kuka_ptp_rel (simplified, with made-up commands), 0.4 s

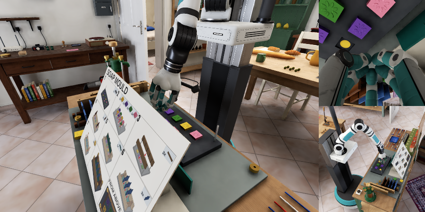R joints -33 44 111 -38 24 82, 520 225 125, 22 -16 -96, 94 -23 25, 11, tips 0 -14 146, 13 -5 146, 8 11 146, -8 11 146, -12 -4 146. Torso joints 781. Base. Camera 782 674 441, -43 -74 -52, -86 50 0

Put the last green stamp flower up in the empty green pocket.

PTP_REL {A1 7.05, A2 6.14, A3 -4.44, A4 -27.98, A5 1.61, A6 14.24}
GRIP(11.4)
SET_thumb({thumb_x 0.0, thumb_y -0.2, thumb_z 1.4})
SET_index({index_x 0.9, index_y -0.1, index_z 1.8})
SET_middle({middle_x 0.7, middle_y 1.7, middle_z 1.9})
SET_ring({ring_x -0.6, ring_y 0.5, ring_z 1.9})
SET_little({little_x -2.2, little_y -0.1, little_z 1.9})
